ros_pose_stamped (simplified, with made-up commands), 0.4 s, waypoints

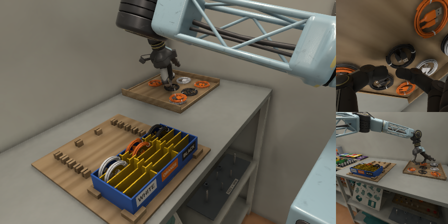R 856 -277 917, -5 -28 -96, 57 -79 21, 13, tips 0 -19 158, 30 122 160, 0 17 160, -30 125 157. Base. Camera 136 476 1339, 62 -62 -49, -73 -68 -5
pose: {position: {x: 0.8562, y: -0.2773, z: 0.9168}, orientation: {x: 0.944, y: 0.295, z: -0.065, w: 0.130}}
gripper: {position: 0.0130}
thumb: {thumb_x: 0.0000, thumb_y: -0.0194, thumb_z: 0.1578}
index: {index_x: 0.0303, index_y: 0.1218, index_z: 0.1596}
middle: {middle_x: 0.0000, middle_y: 0.0168, middle_z: 0.1598}
ring: {ring_x: -0.0303, ring_y: 0.1248, ring_z: 0.1570}
base: {forward: 0.0000, left: 0.0000, turn_left: 0.000}

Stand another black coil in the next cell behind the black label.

pose: {position: {x: 0.8545, y: -0.2776, z: 0.8780}, orientation: {x: 0.944, y: 0.295, z: -0.064, w: 0.131}}
gripper: {position: 0.0131}
thumb: {thumb_x: 0.0000, thumb_y: -0.0196, thumb_z: 0.1579}
index: {index_x: 0.0303, index_y: 0.1260, index_z: 0.1554}
middle: {middle_x: 0.0000, middle_y: 0.0169, middle_z: 0.1598}
ring: {ring_x: -0.0303, ring_y: 0.1243, ring_z: 0.1573}
